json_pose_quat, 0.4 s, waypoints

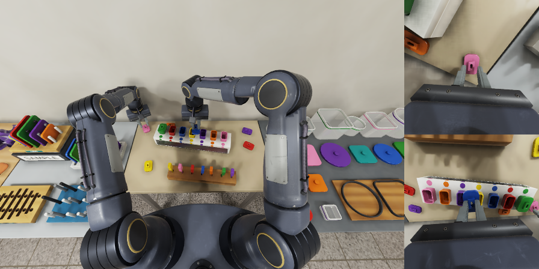R 513 23 165, 0 0 -100, -2 100 0, 15. L 630 326 42, -1 0 -100, -42 91 1, 26. Base. Camera 47 0 747, 58 -1 -81, -1 -100 0
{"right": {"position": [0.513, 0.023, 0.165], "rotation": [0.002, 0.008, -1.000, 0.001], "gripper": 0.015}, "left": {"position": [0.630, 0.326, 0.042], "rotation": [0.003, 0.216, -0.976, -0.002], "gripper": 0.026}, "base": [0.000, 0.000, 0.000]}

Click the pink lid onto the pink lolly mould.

{"right": {"position": [0.543, 0.091, 0.151], "rotation": [0.001, -0.063, -0.998, -0.001], "gripper": 0.000}, "left": {"rotation": [0.002, 0.208, -0.978, -0.001]}, "base": [0.000, 0.000, -0.001]}
